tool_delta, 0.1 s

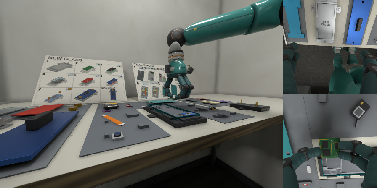R 137 50 380, 1 100 0, 36 0 -93, 32, tips 0 -26 130, 12 24 130, -12 24 131. L -302 -124 85, 0 100 0, 93 0 36, 126, tips 0 75 145, 12 -74 147, -12 -74 147. Base. Camera 90, 0 8 100, 100 0 0

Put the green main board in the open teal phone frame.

R456506503500500500485t500507497i500494498m500494498 L500500500 B500500500
